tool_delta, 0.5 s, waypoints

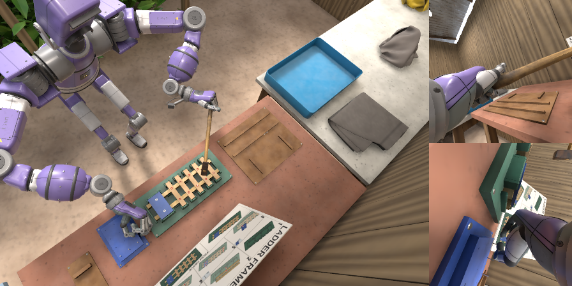R -197 935 64, 11 41 -91, 99 -1 12, 6, tips 17 32 106, 18 63 108, 6 44 74, -10 40 66. L 84 883 548, 67 62 -42, -69 72 -4, 0, tips 64 -97 79, 22 -37 62, 5 -41 52, -12 -41 48. Base. Camera 1770, 7 90 42, 100 -8 0

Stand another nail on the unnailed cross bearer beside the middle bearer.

R501499524501500499499t500500500i500499500m500500500r500500500 L500500499500502498500t500501501i500498497m500496500r500499499 B500500500
